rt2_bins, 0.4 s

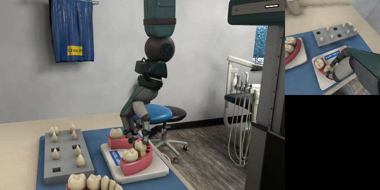R 473 60 982, -4 55 -84, 53 -70 -48, 9, tips 17 29 124, 15 62 125, 7 45 63. Base. Camera 660 630 1248, -31 -92 -24, -95 32 1

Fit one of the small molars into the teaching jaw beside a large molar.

0 128 130 128 129 128 128 255 128 120 130 127 136 130 128 128 128 128 128 128
